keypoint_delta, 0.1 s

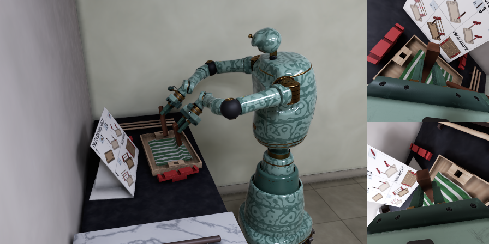R -143 813 1936, -70 69 -20, 32 54 78, 22. L -54 805 1701, -70 68 -22, -55 -32 77, 22. Base. Camera 1002, -1 41 91, 100 3 0

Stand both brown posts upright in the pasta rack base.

R507500499501504514480476486 L505505499501493483474476513 B500500500
